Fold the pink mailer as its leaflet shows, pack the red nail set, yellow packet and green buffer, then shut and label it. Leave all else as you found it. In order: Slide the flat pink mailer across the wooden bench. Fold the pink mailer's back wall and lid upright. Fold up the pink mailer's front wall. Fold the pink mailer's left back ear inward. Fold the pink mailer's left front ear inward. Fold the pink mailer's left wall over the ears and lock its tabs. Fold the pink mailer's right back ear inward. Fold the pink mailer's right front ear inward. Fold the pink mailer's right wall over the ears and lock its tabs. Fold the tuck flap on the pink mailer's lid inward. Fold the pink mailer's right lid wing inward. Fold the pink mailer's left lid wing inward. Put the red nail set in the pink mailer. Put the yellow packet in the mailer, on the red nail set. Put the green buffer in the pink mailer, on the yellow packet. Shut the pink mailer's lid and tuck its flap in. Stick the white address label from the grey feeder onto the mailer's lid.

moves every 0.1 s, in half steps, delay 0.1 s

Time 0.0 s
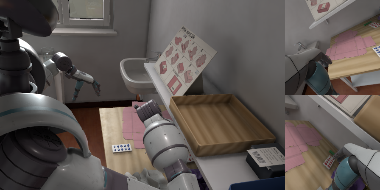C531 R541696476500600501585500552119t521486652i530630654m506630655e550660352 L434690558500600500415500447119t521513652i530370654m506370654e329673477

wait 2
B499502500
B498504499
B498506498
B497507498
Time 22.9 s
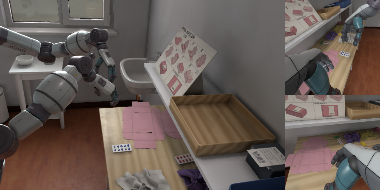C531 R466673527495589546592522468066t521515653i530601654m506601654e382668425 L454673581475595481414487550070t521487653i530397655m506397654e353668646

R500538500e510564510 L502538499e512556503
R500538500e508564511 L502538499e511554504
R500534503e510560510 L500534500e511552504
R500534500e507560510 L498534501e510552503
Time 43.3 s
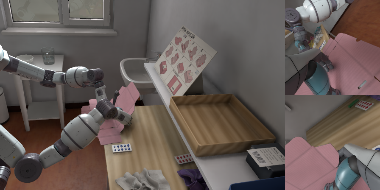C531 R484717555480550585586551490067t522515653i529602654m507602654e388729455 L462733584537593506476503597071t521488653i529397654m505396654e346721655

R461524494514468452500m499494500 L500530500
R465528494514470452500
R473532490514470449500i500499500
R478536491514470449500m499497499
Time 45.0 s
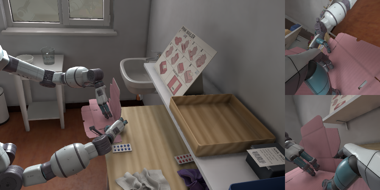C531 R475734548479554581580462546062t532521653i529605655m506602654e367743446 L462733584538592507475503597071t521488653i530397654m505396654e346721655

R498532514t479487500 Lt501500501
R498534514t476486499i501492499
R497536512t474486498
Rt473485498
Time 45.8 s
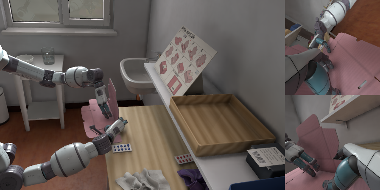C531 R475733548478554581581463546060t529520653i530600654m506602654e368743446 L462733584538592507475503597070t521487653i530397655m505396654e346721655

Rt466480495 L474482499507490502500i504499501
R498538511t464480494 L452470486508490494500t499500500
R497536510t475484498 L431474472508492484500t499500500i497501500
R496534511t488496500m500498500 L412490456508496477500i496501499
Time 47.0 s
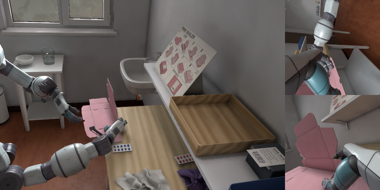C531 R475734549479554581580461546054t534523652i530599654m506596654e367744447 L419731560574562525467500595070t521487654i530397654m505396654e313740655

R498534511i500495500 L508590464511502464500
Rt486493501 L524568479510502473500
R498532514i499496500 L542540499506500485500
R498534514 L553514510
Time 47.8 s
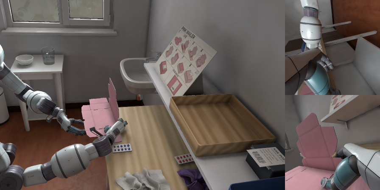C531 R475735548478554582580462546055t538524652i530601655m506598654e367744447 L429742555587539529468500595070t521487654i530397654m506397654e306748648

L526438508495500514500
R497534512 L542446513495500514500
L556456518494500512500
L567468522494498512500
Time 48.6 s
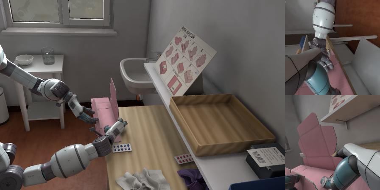C531 R475736549479553582580462546054t539525652i529601655m506598654e367744447 L447726560579555527468499595070t521487654i530397654m506397654e330735651

L531506512498500504500
L522506509m501501500
Li499500501
R497534510
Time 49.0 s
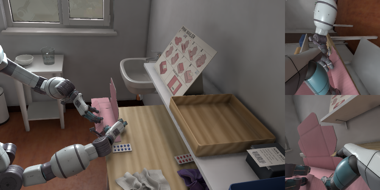C531 R475736549479553582580462546054t540526652i529602655m506598654e367744447 L451726562578557525469500595071t521487654i531397654m505396655e332734652

Li499499501
Li499499500
L506508505500498503500
L499502508499498506500
L487494512497498510500
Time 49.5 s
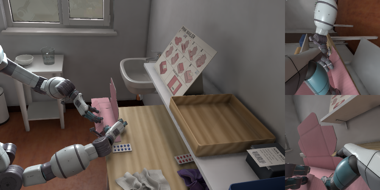C531 R475736549479553582580462546054t540526652i529602655m506598654e366744447 L450726562578558525469501595071t521487654i529396655m506396655e332733652

L470486520496498515500
L456476528496498521500i500502500
L454468539494498525500
L460462553492498529500
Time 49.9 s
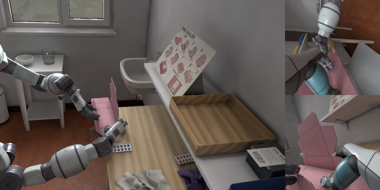C531 R475736549479553582580462546054t541526652i529602655m506598654e367744447 L442721566571567523468500595071t521487654i529396655m506396655e332729658

L469454576489500536500
L477448592489500538500i501500500
L480444603487500540500
L482448596489500538500
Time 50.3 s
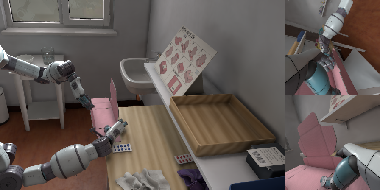C531 R475736549479553582580462546054t541526652i529602655m506598654e366744447 L433711582553583517468500595071t521487654i530397655m506396655e331715671

L491468562494498525500
L500492523
hold
L504504502500500503500
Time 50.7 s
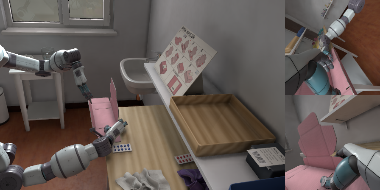C531 R475736549479553582580462546054t541526652i529602655m506598654e367744447 L430705592541590514468500595070t521487654i530397655m506396655e331710675

hold
hold
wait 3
L507506502
hold
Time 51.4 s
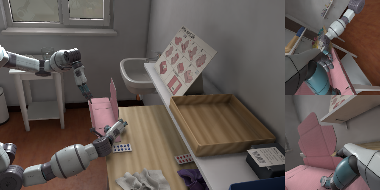C531 R475736549479553582580462546054t541526652i529602655m506598654e367744447 L430705592540591513468500595070t521487654i530397655m506396655e331710675

L507506502
hold
L504504502
hold
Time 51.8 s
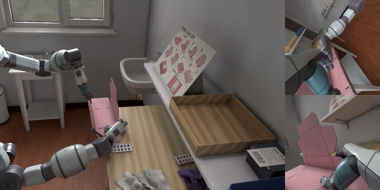C531 R475736549479553582580462546054t541526652i529602655m506598654e367744447 L431706592540591513468500595070t521487654i530397655m506396655e331710675

Lt500504501i498495501m500509497
Lt500513501i496486501m501532482
Lt500521500i493482500m502544459
Lt500521497i493484498m502534451
Li495488497m502517459
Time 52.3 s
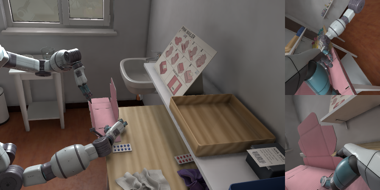C531 R475736549479553582580462546054t541526652i529602655m506598654e367744447 L431706592540591513468500595076t521505654i525379656m507436625e331710675

hold
Lm500502491
Li500499500
Lm500500499
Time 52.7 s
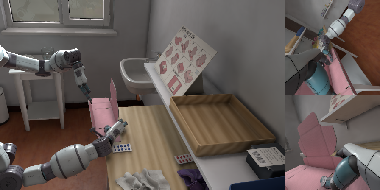C531 R475736549479553582580462546054t541526652i529602655m506598654e367744447 L431706592540591513468500595084t521513652i521371653m508446594e331710675

hold
hold
hold
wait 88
L522516543496502498500t500490502i500504501
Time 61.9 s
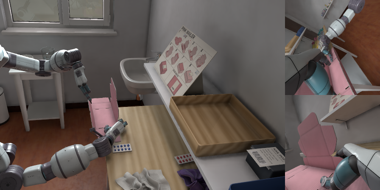C531 R475736549479553582580462546054t541526652i529602655m506598654e367744447 L431706592540591513468500595084t521513651i521373653m508446593e331710675

L542528586492504496500t500487502i500507501
L549536608489506496500t500485502i500509501
L548536604490506493500t500487500i500507499
L548534601490506493500t500490500i500504498
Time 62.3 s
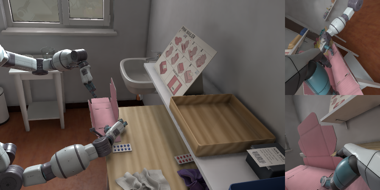C531 R475736549479553582580462546054t541526652i529602655m506598654e367744447 L439712612544590505472508596061t521497654i521386657m508446593e321710680

L550534600491504494500t500490500
L556538591492504496500t500496500i500503499
L562542573495502496500t500497500i500504500
L574544549t500498500i500505500
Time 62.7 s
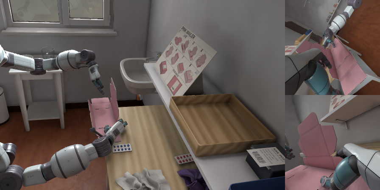C531 R475736549479553582580462546054t541526652i529602655m506598654e367744447 L448718629547588498476515596051t521489654i522390655m508446593e318711681

L582546526502500499500i500505500
L576546501i500505500
L560542483t500494500i500507500m500500499
L524532472503498500500t500501500i500501500
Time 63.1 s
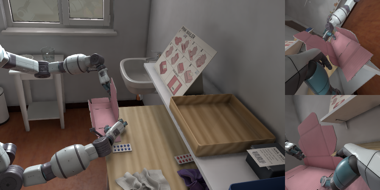C531 R475736549479553582580462546054t541526652i529602655m506598654e367744447 L465728633547588497477515596045t521487654i522397655m508446593e331714673

L490520467506498501500t500496500i500505500
L460508470508498501500t500502500i500498500
L447500472512498503500m500500501
L450498463514496505500i500496500
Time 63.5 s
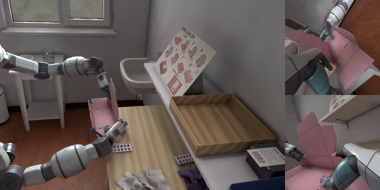C531 R475736549479553582580462546053t541526651i529601655m506598654e367744447 L458729627546589504475509596044t521486654i521398655m508446593e326715674

L460498447514496505500i500497500
R498534511 L478500437511498504500
L494502432507500502500
L515504434
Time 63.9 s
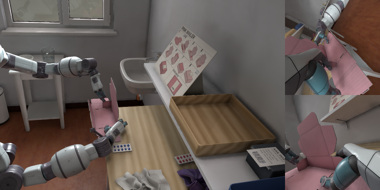C531 R475736549478553582580462546053t541526651i529602655m506598654e367744448 L452728614544589512472501596045t521487654i521397655m508446593e327715674

L531504442501500502500
L542504456
L544502472
L525496486
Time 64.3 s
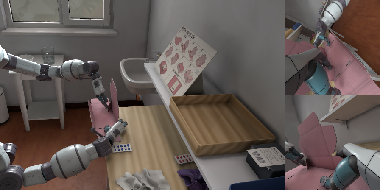C531 R475736549478553582580462546054t542526651i529602655m506598654e367744448 L459728604543589513472500596046t521487654i521396655m508446593e336716667

L501484494
R496532511 L478460494
L458444494500500503500
L436452508496500515500
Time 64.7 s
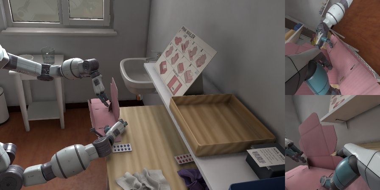C531 R475737549478553582580462546054t542526651i529602655m506598654e367744448 L454720602543589513472500596046t521487654i521396655m508446593e336714669

L420472527492500529500i500501500
L409488546487500540500
L402498553488500547500
L404506552488500547500
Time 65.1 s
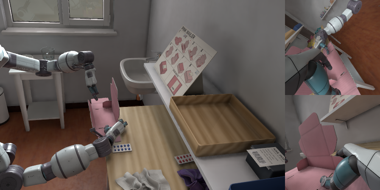C531 R475736549478553582580462546054t542526651i529602655m506598654e367744448 L436716608524597507472500596046t521487654i521396655m508446593e331710675

L414516545488500544500
L442540529492500529500
L474560512
L506556508
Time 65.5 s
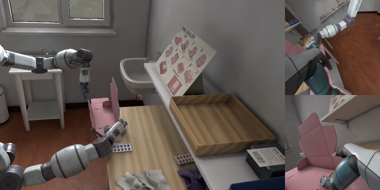C531 R475736549478553582580462546054t542526651i529602655m506598654e367744448 L419722615501600500472501596046t521487654i521396655m508446593e320709681

L532536516
L553516518
L564508512
L569504496
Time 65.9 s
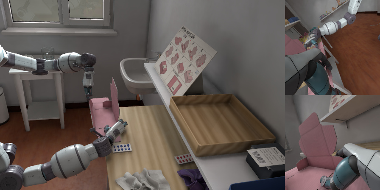C531 R475736549479553582580462546054t542526651i529602655m506598654e367744448 L428726618500600499473501596045t521487654i522397655m508446593e326710678

R496534511 L568506477
L560504460
L546504448
L524502439
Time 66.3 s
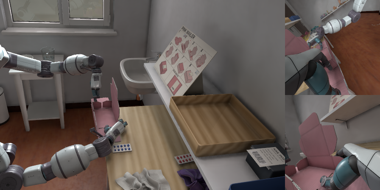C531 R475737549478553582580462546054t542526651i529602655m506598654e367744447 L440727610500600500473500596045t521487654i522398655m508446593e338711670

L505504436
L488504444i499498500
L482502459
L489492478
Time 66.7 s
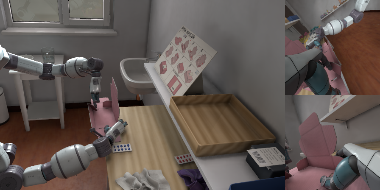C531 R475737549478553582580462546054t542527651i529602655m506598654e367744448 L438727598500600500472500596045t521487654i521397655m508446593e340713667

L502478493
L512452503
L516434505
L512452503i501499500
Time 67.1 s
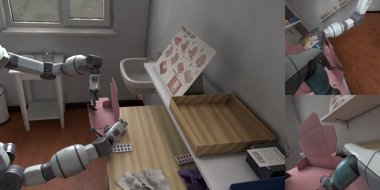C531 R475737549478553582580462546053t542527651i529602655m506598654e367744448 L439716597501600500472500596046t521487654i521396655m508446593e344710667

L507486502i501500500
hold
Li500501500
hold
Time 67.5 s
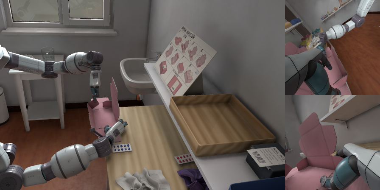C531 R475737549478553582580462546053t542527651i529602655m506598654e367744448 L439714597500600500472500596046t521487654i521396655m508446593e345709667

hold
hold
hold
L493496538
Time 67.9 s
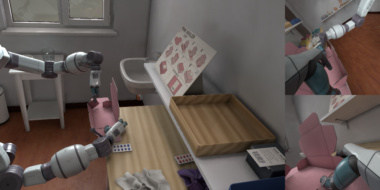C531 R475737549478553582580462546053t542527651i529602655m506598654e367744448 L439714597500600500472500596046t521487654i521397655m508446593e345709667

L482490569497494500500
L466506578485476496500
L457530570474460495500e367524562
L456538558470456493500e353520560
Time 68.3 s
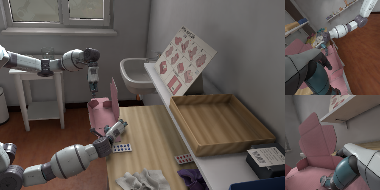C531 R475737548478553582580462546053t542527651i529602655m506598654e366744448 L432715611504599490457510590046t521487654i521397655m508446593e327710677

L459536548470458493500
L461536542472460493500
L466536541472460493500
L466534538475462494500
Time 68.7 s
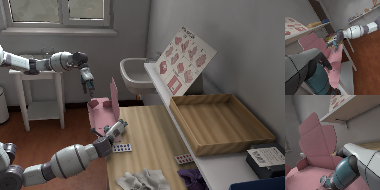C531 R475737548478553582580462546053t542527651i529602655m506598654e366744448 L424722620515595473434530569046t521487654i521397655m508446593e298714684

L468534537475464494500
L469536536475464494500
L469538536475464494500e390510493
L468540534475464494500e393490500
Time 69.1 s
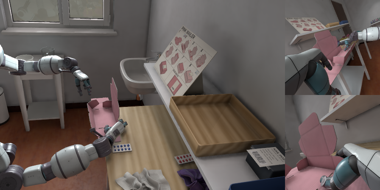C531 R475737548478553582580462546053t542527651i529602655m506598654e367744448 L417728627529588462421544542046t521487654i521397655m508446593e274717683

L468542534474464495500e398470507
L474558529469466496500e410500483
L483580520462466493500e423556440
L499588508464472495500
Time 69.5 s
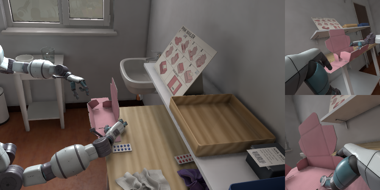C531 R475737548479553582580462546053t542527651i529602655m506598654e366744448 L411739633544576452417554509046t521487654i521397655m508446593e254719679

L519576498472478496500
L541546484483486498500
L555520474
L550494473
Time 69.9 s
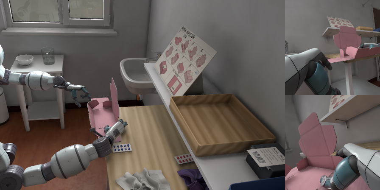C531 R475737548479553582580462546053t542527651i529602655m506598654e367744447 L418749630551567447418557492046t521487654i521397655m508446593e257732668

L533476478500500500500
L517458480501500502500
L510442483502500503500
L509432476506498508500e522510493
